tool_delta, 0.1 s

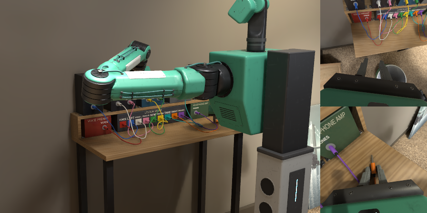R 330 616 2342, 4 77 64, 100 0 -6, 22. L -108 345 1793, -12 89 45, 97 1 24, 34. Base. Camera 632, 0 22 97, 100 -1 0

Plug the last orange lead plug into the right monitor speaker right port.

R500500500500500500478 L500500500 B500500500
